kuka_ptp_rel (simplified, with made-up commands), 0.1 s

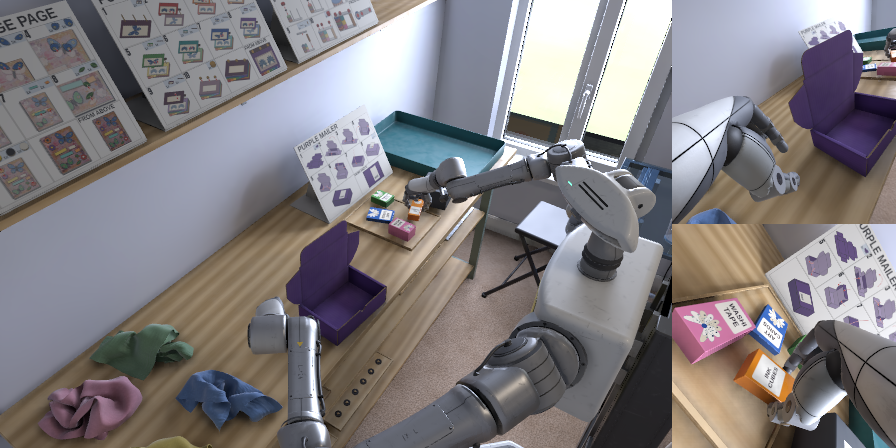R joints 43 78 -67 94 46 -32 33, 681 -526 54, 10 -22 -97, 97 26 4, 22, tips 14 21 134, 16 71 135, 7 47 75, -11 44 66. L joints 45 73 -49 117 80 -37 26, 632 235 174, -3 -37 -93, -85 50 -17, 17, tips 15 -28 134, 17 -74 135, 7 -47 80, -11 -43 71. Torso joints 718. Base. Camera 36 859 1172, 46 -64 -62, -82 -58 -1

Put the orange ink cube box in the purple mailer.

R: PTP_REL {A1 2.88, A2 1.86, A3 -1.51, A4 2.28, A5 2.92, A6 -0.72, A7 -1.07}
R: GRIP(7.3)
R: SET_ring({ring_x 0.0, ring_y 1.0, ring_z -1.2})
L: PTP_REL {A1 -0.01, A2 -0.06, A3 -0.03, A4 -0.06, A5 -0.02, A6 0.01, A7 -0.04}
L: GRIP(16.6)
